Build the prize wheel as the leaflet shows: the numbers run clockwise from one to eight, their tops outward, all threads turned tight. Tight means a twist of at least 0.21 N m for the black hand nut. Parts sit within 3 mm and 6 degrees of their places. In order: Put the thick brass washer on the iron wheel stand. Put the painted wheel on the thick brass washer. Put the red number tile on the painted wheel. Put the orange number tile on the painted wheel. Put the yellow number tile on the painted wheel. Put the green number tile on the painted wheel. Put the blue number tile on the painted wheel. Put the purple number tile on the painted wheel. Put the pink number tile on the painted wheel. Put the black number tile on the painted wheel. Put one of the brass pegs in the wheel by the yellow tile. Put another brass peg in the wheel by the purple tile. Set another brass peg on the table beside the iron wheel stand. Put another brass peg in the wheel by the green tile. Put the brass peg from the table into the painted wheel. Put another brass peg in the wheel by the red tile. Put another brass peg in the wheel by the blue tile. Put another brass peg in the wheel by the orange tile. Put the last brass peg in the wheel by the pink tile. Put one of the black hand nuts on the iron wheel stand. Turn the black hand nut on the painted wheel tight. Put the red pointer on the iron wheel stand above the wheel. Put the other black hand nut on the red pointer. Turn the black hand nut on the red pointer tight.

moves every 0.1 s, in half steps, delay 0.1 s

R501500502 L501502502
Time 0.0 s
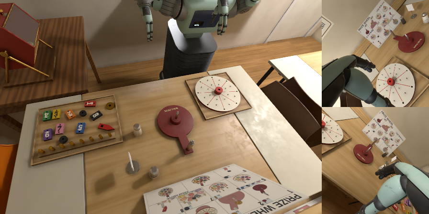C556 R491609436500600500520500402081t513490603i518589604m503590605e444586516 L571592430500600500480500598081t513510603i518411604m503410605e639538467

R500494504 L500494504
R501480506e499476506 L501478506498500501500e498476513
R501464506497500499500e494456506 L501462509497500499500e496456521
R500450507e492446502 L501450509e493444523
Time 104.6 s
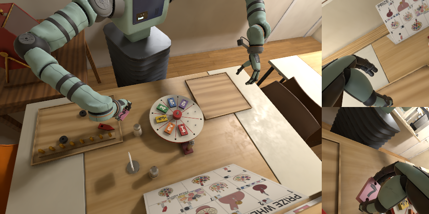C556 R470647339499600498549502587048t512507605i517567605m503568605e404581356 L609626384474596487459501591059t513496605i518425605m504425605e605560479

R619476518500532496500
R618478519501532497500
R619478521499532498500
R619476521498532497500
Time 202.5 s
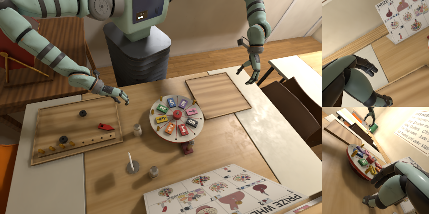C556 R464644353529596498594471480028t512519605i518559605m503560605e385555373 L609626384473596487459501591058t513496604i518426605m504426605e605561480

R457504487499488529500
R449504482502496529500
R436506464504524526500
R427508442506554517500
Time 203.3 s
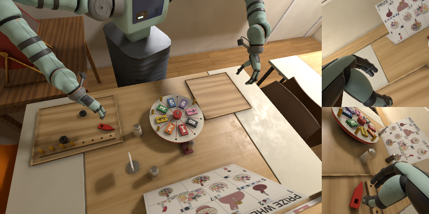C556 R439646335500600500582500443028t512519605i518559605m503560605e386546377 L609626384473596487459501591058t513496604i518426605m504426605e605561480

R437508433500586500500
R437508433498586501500
R437512433498584501500
R440520436499580503500
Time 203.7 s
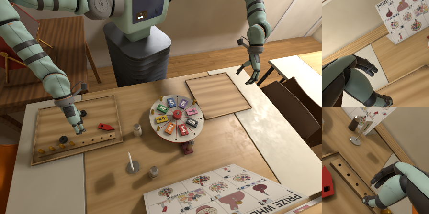C556 R426648319501600500531500405028t513519605i518559605m503560605e385548376 L609626384473596487459501591058t513496604i518426605m504426605e605561480

R455530453499562503500
R471534471498542501500
R485524488500522500500
hold
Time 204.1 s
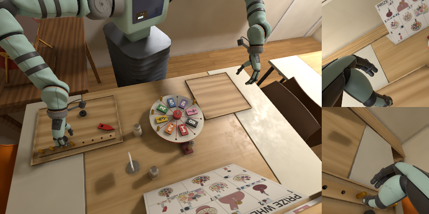C556 R415653308500600500485500401028t513519605i518559605m503560605e386556372 L609626384473596487459501591058t513496604i518426605m504426605e605561480

hold
hold
R501520502t500501500m500499500
R500536500
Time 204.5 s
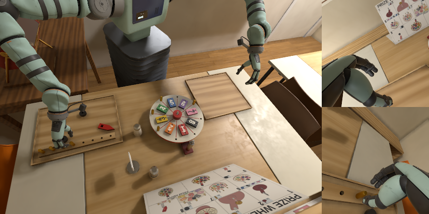C556 R415654308500600500482500402028t513519605i518559605m503560605e386557371 L609626384473596487459501591058t513496604i518426605m504426605e605561480

R498538501498500501500
R499532503
R499520503i500499500
hold
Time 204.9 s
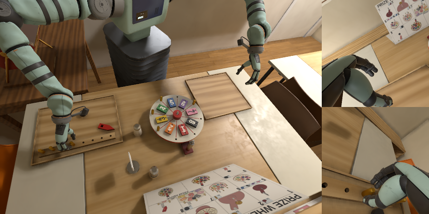C556 R415661308500600500482500402027t513520605i518559605m503559605e387563369 L609626384473596487459501591058t513496604i518426605m504426605e605561480

hold
hold
Rt500507500i500496501m500495500
hold
Ri500495500m500495500
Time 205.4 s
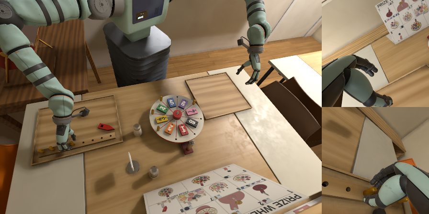C556 R415662308500600500482500402022t513522605i518557606m503557605e387564369 L609626384473596487459501591058t513496604i518426605m504426605e605561480

Rt500506500i500492500m500495500
Rt500506500m500495500
Rt500506500i500493500m500494500
Rt500503499i500493499m500494499
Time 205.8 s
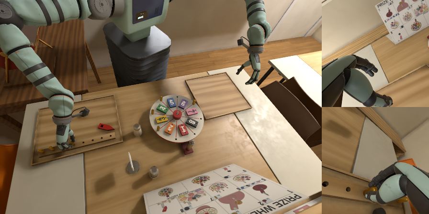C556 R415662308500600500482500402009t513529605i518550606m503551606e387564369 L609626384473596487459501591058t513496604i518426605m504426605e605561480

Rt500501499i500497499m500494500
Rt500507498i500495498m500499499
Rt501513496i500494498
Rt501515495i499493497m501499498
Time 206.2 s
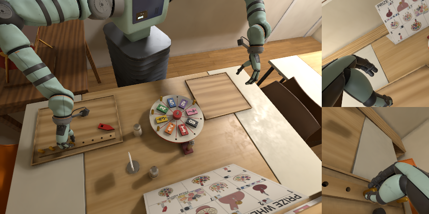C556 R415662308500600500482500402007t512528605i518547606m503548606e387564369 L609626384473596487459501591058t513496604i518426605m504426605e605561480

Rt501512497i499494498
Rt502509497m501496498
Ri499493498m500495498
Rt502510497
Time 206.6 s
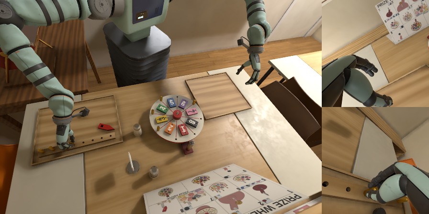C556 R415662308500600500482500402005t512531605i518547606m504550606e387564369 L609626384473596487459501591058t513496604i518426605m504426605e605561480

hold
hold
R499488503t502511497i500493497
R504474502
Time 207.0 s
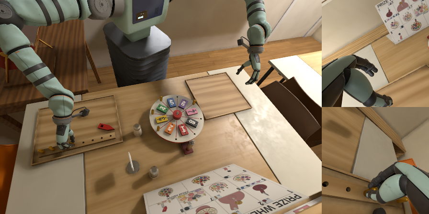C556 R415662308500600500482500402005t512531605i518547606m503549605e387564369 L609626384473596487459501591058t513496604i518426605m504426605e605561480

R521466504500496500500
R541466505500492500500i499493497
R566470509500488500500t501512496
R589476511499484498500
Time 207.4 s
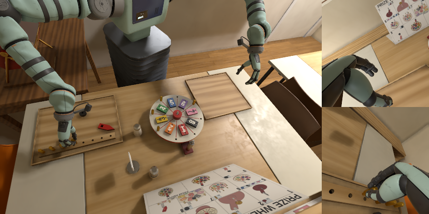C556 R422655309500600500486500401005t513531605i518547605m503549605e387560370 L609626384473596487459501591058t513496604i518426605m504426605e605561480

R604482513497482499500
R613484515498480501500t502512496i499492498m501495498
R614484514499480498500e532528468
R614484514499480498500e537528465
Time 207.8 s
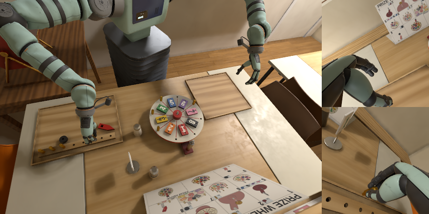C556 R445650311500600499500499400005t513531605i518547606m503549606e390565366 L609626384473596487459501591058t513496604i518426605m504426605e605561480

R613482515499478498500e541538468
R613484515499478498500e546544467
R613484515497480499500e552540466
R613486515497480499500
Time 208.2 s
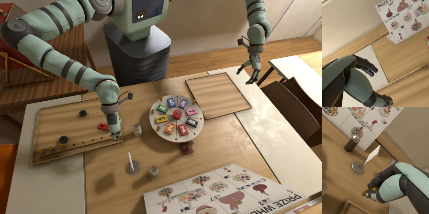C556 R470647314500600498516498401005t513531605i518547606m504549606e399572359 L609627384473596488459500591058t513496604i518426605m504426605e604560480

R614482514497480499500
R613484515497480499500
R613482515499478498500
R613482515499478498500
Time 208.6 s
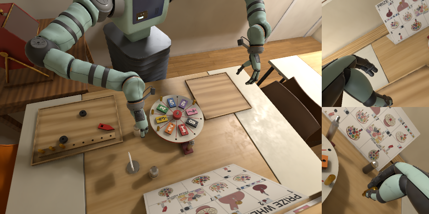C556 R495643317501600496531496405005t513531605i518547606m504549606e413581352 L609626384473596487459501591058t513496604i518426605m504426605e605561480

R614484514497480499500
R613484515497480499500e593512487
R613484515497480499500
R613484515497480499500
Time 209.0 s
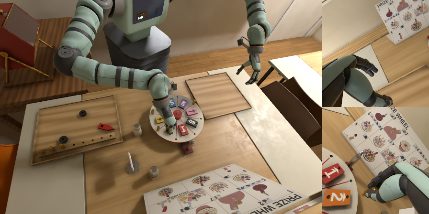C556 R520639320501600496546496411005t513531605i518547606m504549606e433585348 L609626384473596487459501591058t513496604i518426605m504426605e605561480

R609490513497480499500
R602502513497480499500
R585524511499484498500
R562546509498490497500
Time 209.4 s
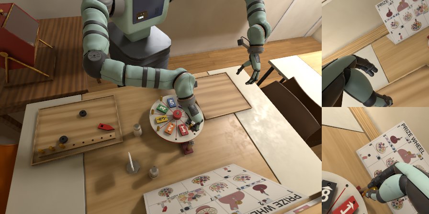C556 R544638322501600495558496419005t513531605i518547606m504549606e453588349 L609626384473596487459501591058t513496604i518426605m504426605e605561480

R535558504498494497500
R513556502
R500536500
hold
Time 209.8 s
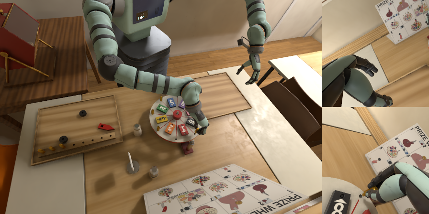C556 R551649323502600495561495421005t513531605i518547606m504549606e463594353 L609626384473596487459501591058t513496604i518426605m504426605e605561480

R497502499
hold
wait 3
R496500500
hold
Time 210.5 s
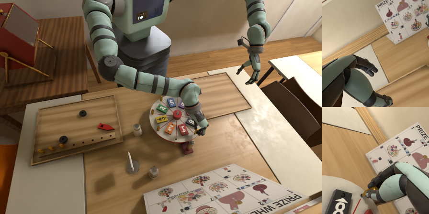C556 R551650323502600494561494421005t513531605i518547606m504549606e462595353 L609626384473596487459501591058t513496604i518426605m504426605e605561480

hold
hold
R498502501502500496500
R497504499506500494500
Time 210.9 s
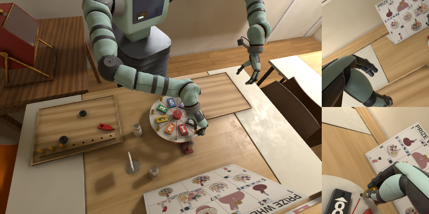C556 R551650323502600495561494421005t513531605i518547606m504549606e462595353 L609626384473596487459501591058t513496604i518426605m504426605e605561480

R497504499
hold
hold
hold
hold
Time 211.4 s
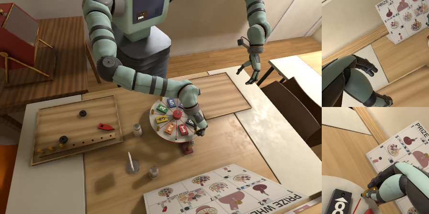C556 R551650323505600497561495421005t513531605i518547606m504549606e461595353 L609626384473596487459501591058t513496604i518426605m504426605e605561480

hold
R499502503
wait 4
R498502504
R498506504t503512496i499492496m500494497
R498510501
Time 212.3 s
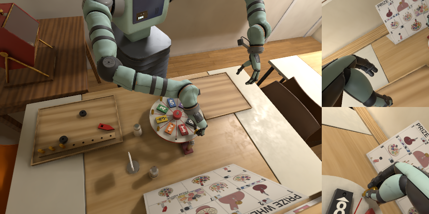C556 R551651323505600497561495421005t513531605i518547606m504549606e461595353 L609626384473596487459501591058t513496604i518426605m504426605e605561480

R498516501
R498518501e504502502
R498512501
hold
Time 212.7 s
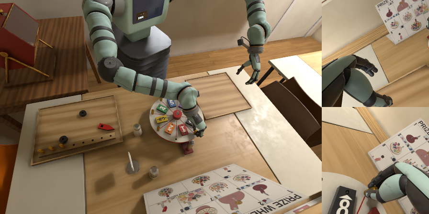C556 R551654323505600497561495421004t514531605i518547605m503548605e462596354 L609626384473596487459501591058t513496604i518426605m504426605e605561480

hold
hold
Rt500506498i500496499m500498499
Rt500499500i500499500m500499500
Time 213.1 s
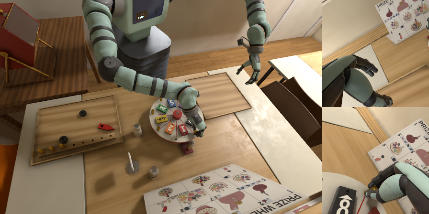C556 R551654323505600497561495421004t514531605i518547605m503548605e462596354 L609626384473596487459501591058t513496604i518426605m504426605e605561480

Ri500501500m500501500
Rt500498500i500502500m500502500
Rt500498500i500502500m500503500
Rt500497500i500503500m500503500
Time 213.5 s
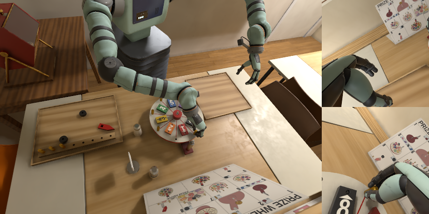C556 R551654323505600497561495421008t514529605i518549606m503550605e462596354 L609626384473596487459501591058t513496604i518426605m504426605e605561480

Rt500492499i500509499m500509500
Rt499492499i499509499
Rm500505500
Rt499497500
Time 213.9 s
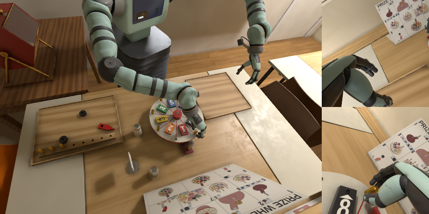C556 R551654323505600497561495421023t514522604i518557605m503558605e462596354 L609626384473596487459501591058t513496604i518426605m504426605e605561480

hold
hold
R498488501
R498466501
R488452500500502500500
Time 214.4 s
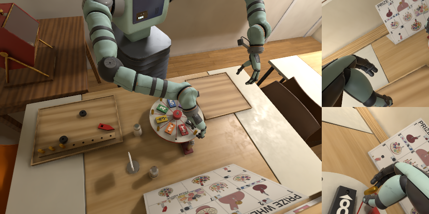C556 R551653323505600497561495421026t513520604i517559605m503559605e462596353 L609626384473596487459501591058t513496604i518426605m504426605e605561480

R470450497500504500500
R442460493502510499500
R412480491503516501500
R391498487503520501500e411482485
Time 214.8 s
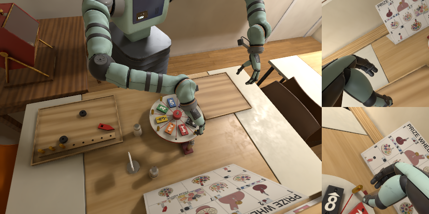C556 R544643322505600497558495419026t513520604i517559605m503559605e454591350 L609626384473596487459501591058t513496604i518426605m504426605e605561480

R380508485503522501500
R376512485501522502500
R377512487502522503500
R374514486504522502500
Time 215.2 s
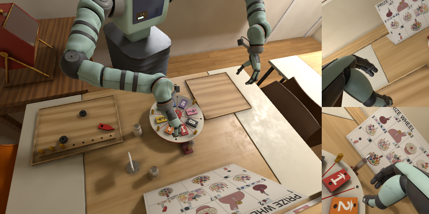C556 R519643319505600497544495411026t513520604i517559605m503559605e433588348 L609626384473596487459501591058t513496604i518426605m504426605e605561480

R374516486504522502500
R376514485501522502500
R376514485501522502500
R374514486504522502500e426452529
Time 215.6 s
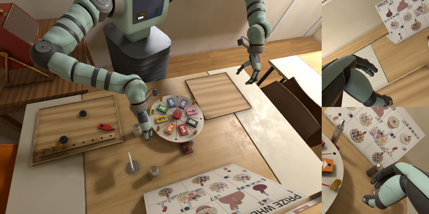C556 R492646316504600498529497404026t513520604i517559605m503559605e413583352 L609626384473596487459501591058t513496604i518426605m504426605e605561480

R377512487504522502500
R378512486501524502500
R377512487501524502500
R377512487501522502500
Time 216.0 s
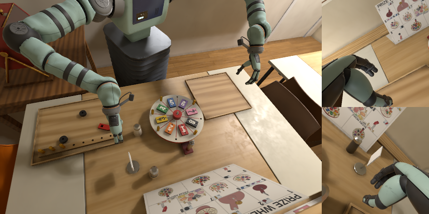C556 R465649312503600499512498401026t513520604i517559605m503559605e398573359 L609626384473596487459501591058t513496604i518426605m504426605e605561480

R378512486501522502500
R378512486502522503500
R378512486502522503500
R378512486501522502500
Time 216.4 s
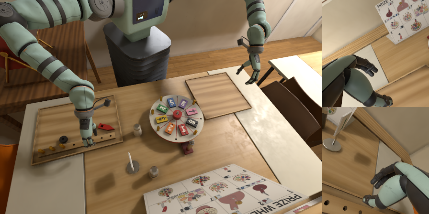C556 R438651309501600500496500400026t513520604i517559605m503559605e389563367 L609626384473596487459501591058t513496604i518426605m504426605e605561480

R378512486501522502500
R389510488499520503500
R413508492499516503500
R445506494500510500500
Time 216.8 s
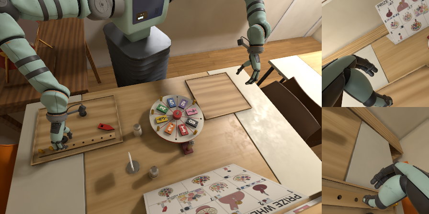C556 R413653306500600500480500402026t513520604i517559605m503559605e386558371 L609626384473596487459501591058t513496604i518426605m504426605e605561480

R476504499
hold
hold
R501500502
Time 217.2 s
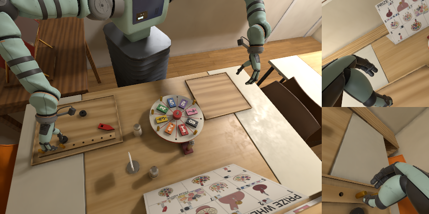C556 R405654305500600500475500403026t513520604i517559605m503559605e386557372 L609626384473596487459501591058t513496604i518426605m504426605e605561480

R501510502
R501526502499496503500
R501536502
R501536502500498500500
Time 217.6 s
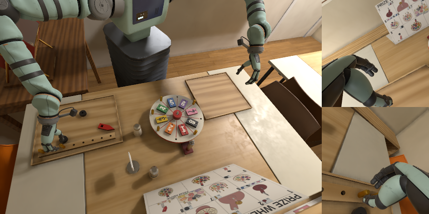C556 R405658305499600500477500403026t513520604i517559605m503559605e386559371 L609626384473596487459501591058t513496604i518426605m504426605e605561480

R499526503
hold
hold
R501502502
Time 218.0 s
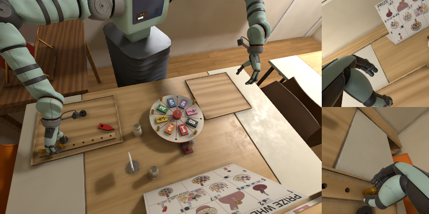C556 R405662305499600500478500403026t513520604i517559605m503559605e386563370 L609626384473596487459501591058t513496604i518426605m504426605e605561480

hold
Rt500506500i500497500m500495500
hold
Ri500497500m500495500
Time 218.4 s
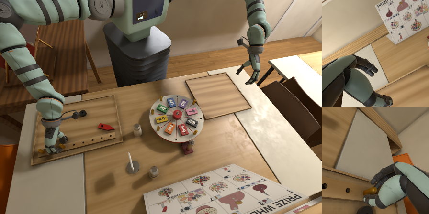C556 R406662305499600500478500403022t513522605i517557605m503557605e386563370 L609626384473596487459501591058t513496604i518426605m504426605e605561480

Rt500505500i500497500m500495500
Ri500497500m500495500
Rt499504500i500497500m500495500
Rt499504500i500497500m500495500
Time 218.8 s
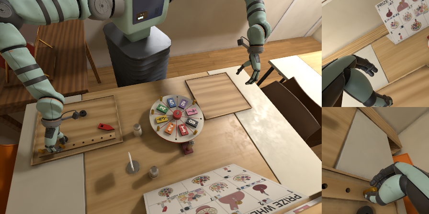C556 R406662305499600500478500403012t513528605i517554605m503550605e386563370 L609626384473596487459501591058t513496604i518426605m504426605e605561480

Rt500505500i500497500m500495500
Rt500499500i500496501m501500500
hold
Rt500499499i500495500m500501499
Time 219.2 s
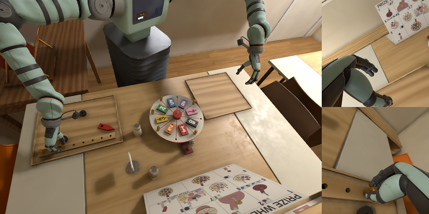C556 R406662305499600500478500403009t513528605i517550606m503549606e386563370 L609626384473596487459501591058t513496604i518426605m504426605e605561480

Rt500504499i500498499m500498499
Rt500509498i500497498m500497499
Rt501512497i500496498m500496499
Rt501509498m500497499
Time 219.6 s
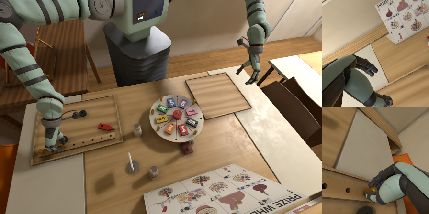C556 R406662305499600500478500403007t513529605i518549605m504548605e386563370 L609626384473596487459501591058t513496604i518426605m504426605e605561480

Ri500495499m500496499
Rm500496498
hold
Rt500508497i499495498
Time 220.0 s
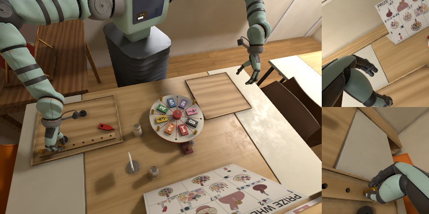C556 R406662305499600500478500403006t513530605i518548605m503548605e386563370 L609626384473596487459501591058t513496604i518426605m504426605e605561480

R499494503
R499480503
R511470507500496500500
R529464517500492500500
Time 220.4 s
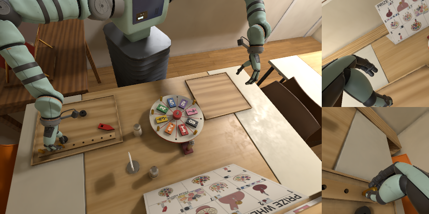C556 R406659305499600500478500402006t513530604i518548605m503548605e386561370 L609626384473596487459501591058t513496604i518426605m504426605e605561480

R552466531500486500500
R577474544500480500500t501509498
R592480554499476498500t501510497i500495498
R601484557499474498500t501511496i500494498m501496498
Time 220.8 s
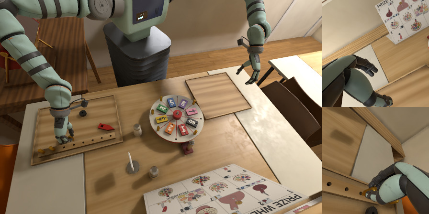C556 R419652312499600500490500400006t513530605i518548605m503548605e386556372 L609626384473596487459501591058t513496604i518426605m504426605e605561480

R605484560500474500500t501511496m501495498
R606484562500472500500
R606484562500472500500i499493498
R606484562501472497500
